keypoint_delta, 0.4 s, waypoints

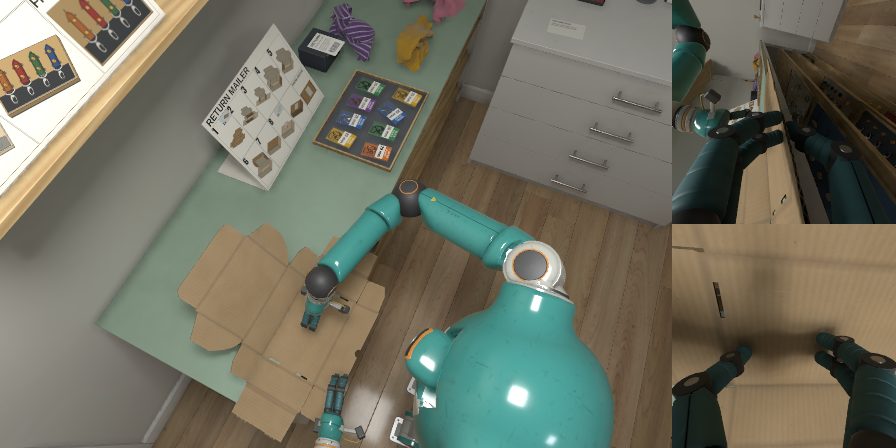R -114 1160 305, -13 99 0, -37 -5 -93, 70, tips 0 -45 146, 12 43 146, -12 42 146. L -50 1166 122, 19 23 95, 5 97 -25, 0, tips 0 8 142, 12 -9 144, -12 -6 143. Base. Camera 2032, -5 90 44, 100 5 0

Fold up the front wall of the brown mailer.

R499476501505501509496500492t500493500i500508500m500508500 L502500500500501501500501501t500486493i500513495m500512495 B500500500
